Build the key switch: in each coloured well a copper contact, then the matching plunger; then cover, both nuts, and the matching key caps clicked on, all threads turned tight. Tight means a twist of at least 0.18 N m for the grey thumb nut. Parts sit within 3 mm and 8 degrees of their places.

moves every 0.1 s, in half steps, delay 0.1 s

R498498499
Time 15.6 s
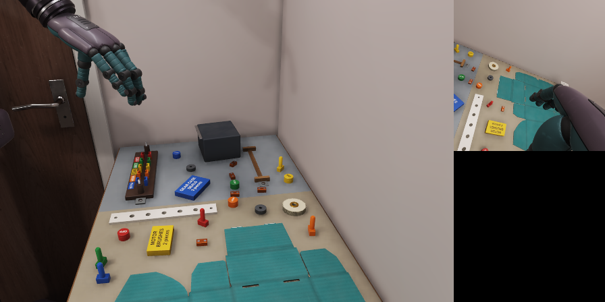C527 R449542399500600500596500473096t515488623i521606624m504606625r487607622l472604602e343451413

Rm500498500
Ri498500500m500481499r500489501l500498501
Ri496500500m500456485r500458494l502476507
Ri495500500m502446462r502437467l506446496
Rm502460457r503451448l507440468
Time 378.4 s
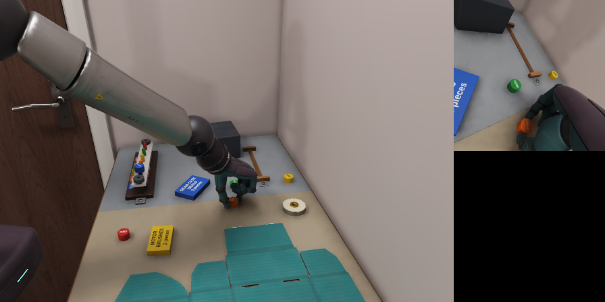C527 R502615420500600500571500570011t516529624i515567625m507543574r490540566l479539560e429507359

Rt500501500i500499500
Rt500505499i501495499m500500499r500500499l500500499
Rt500509497i501491497m500500497r500500497l501500497
Rt500510497i501490497
R498496499t501511497i501490497m500500497r500500497l501501497
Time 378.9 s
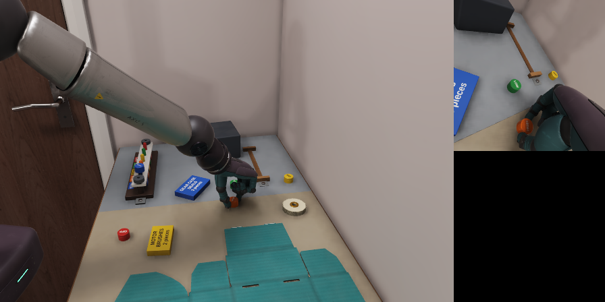C527 R502615420500600500571500570009t515530624i516565625m507543572r490540565l479539558e429507359

R498486499m500500497r500500497
R498472499m500500497r500500497l500500498
R488444503501502498500m500500497r500500497l500500498
R472422511501504498500t501509498i501492499m500500497l500500498
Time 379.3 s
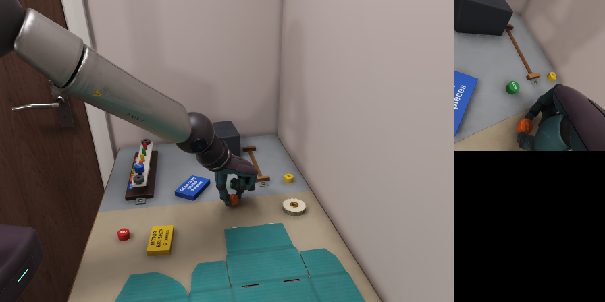C527 R502614420500600500571500570008t515531624i515565625m507543569r490540561l479540555e429506359

R440408527500506500500t501505499i501496500m500500497r500501498l500501498
R414410540500506500500t500504499i500496499m500501498
R387424554500508500500t500503499m500501500r499502500
R373442561500508500500l500500501
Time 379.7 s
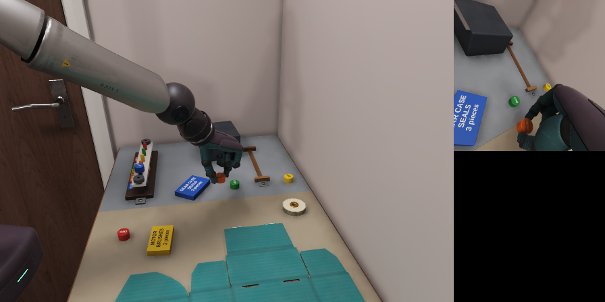C527 R493599425500600500573500568009t515531624i515566625m507544565r490541558l479541553e416500360

R364460565500508500500t501505499i501495499
R359474567500508500500t501506499i501495499
R356488568499508502500t501507498i501493498r500500499l500500499
R358498569t500508498i501492498m500500499r500501498
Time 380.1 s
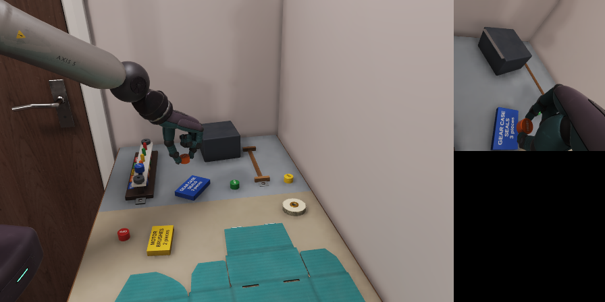C527 R471593436500600500576500565009t516531624i515566625m507544565r490542559l478541554e399494364

R366508566500506500500t500509498i501491498m500500498l500501498
R378516559500506500500t501510497i502490497m500501498r500501498
R405522545500506500500
R432526531t501511497
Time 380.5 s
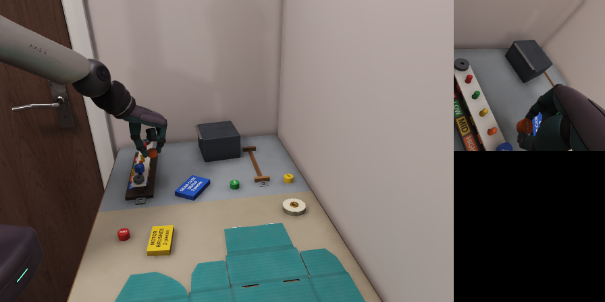C527 R450594446500600499578500562009t515531624i516565625m507545564r490543557l478542551e388493367

R460520518t501507498i501494499
R480512508502502501500t501504499i500497500r500500501
Rm500499502l501499501
Rt500504499i500495499r500499502l501499502
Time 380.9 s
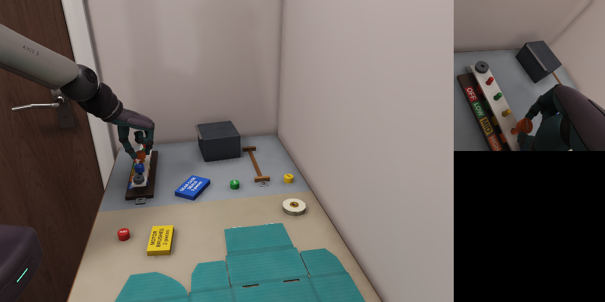C527 R443597450500600500579500561009t516531624i516566625m507545563r490543556l478542551e385494370

Rm500499503r500499502
hold
R499500497
R498502495502500501500
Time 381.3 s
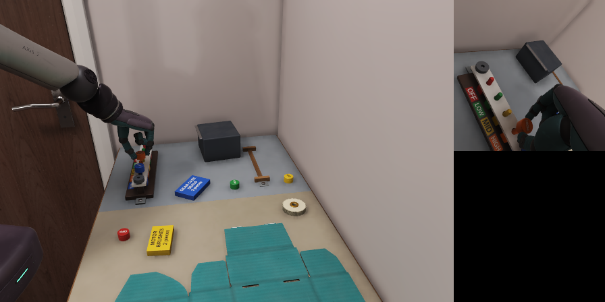C527 R443598450500600500580500560009t515531624i515566625m507544566r490542559l478541553e385494370

R498506495
R498508495
R499510497
R499512497
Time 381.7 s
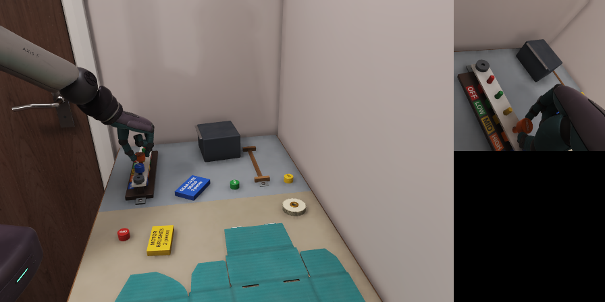C527 R443599449499600501580500560009t515531624i515566625m507544566r490542559l478541553e385494370

R499512497
R499512497
R498510499
hold
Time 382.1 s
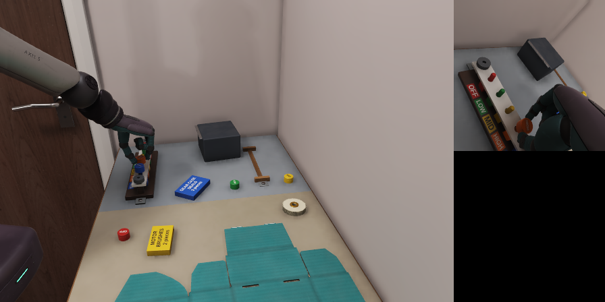C527 R443601449499600501580500560009t515531624i515566625m507544566r490542559l478541553e385494371

hold
R501500498
hold
hold
hold
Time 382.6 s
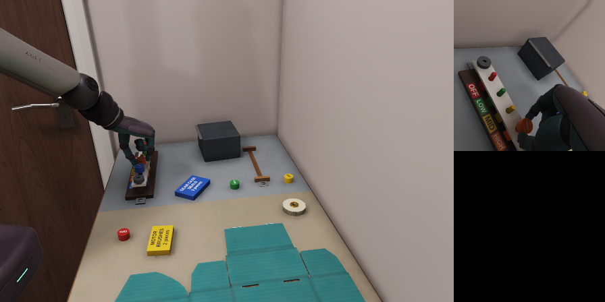C527 R443602449499600501580500560009t515531624i515566625m507544566r490542559l478541553e385494372

hold
R499502497t500508498i501491497
R499504497t501513497i502486496m500500499r500500499
R499508497t501514496i502486496m500501498r500501498l500500499
R499510497l500501498
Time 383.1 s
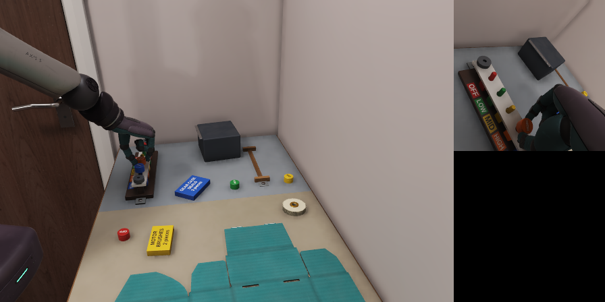C527 R443602449499600501580500560008t515531624i515565625m507544566r490542558l478541553e385494372

R499512497t502515495i503485495m500501498r500501498
R499514497t502518494i503482494
R498514499500500500500t502521493i503479493
Rt503524491i504477491m500500499
